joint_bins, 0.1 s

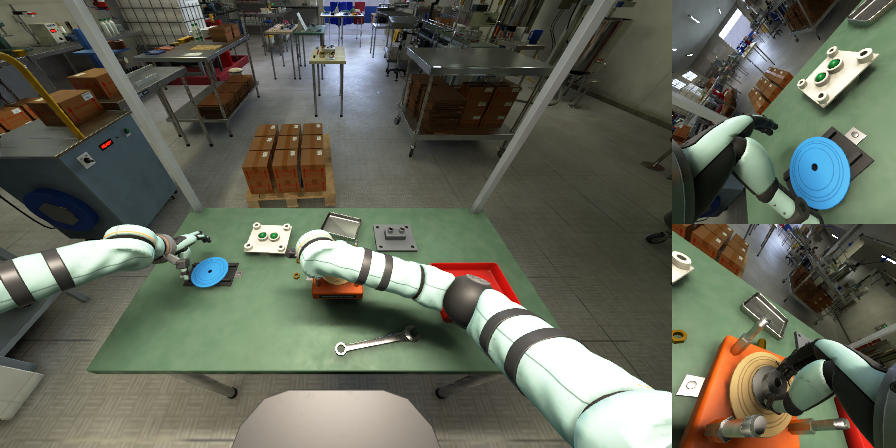R joints 55 13 -60 94 70 -143 155, 462 -3 75, 1 -1 -100, 87 -50 1, 30, tips 13 18 104, 17 61 106, 4 60 106. L joints 37 85 -54 111 61 -50 68, 470 379 84, -1 0 -100, -100 0 1, 81, tips 12 23 96, 18 -102 96, 4 -103 97. Torso joints 291. Base. Head 0 42. Camera 117 2 600, 69 0 -73, 0 -100 0

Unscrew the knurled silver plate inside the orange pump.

130 133 125 132 123 140 115 46 128 129 128 128 127 128 128 128 128 128 128 128 128 128 128 128 255 128 128 128 128 128 128 128 128 128 128 128 128 128 128 128
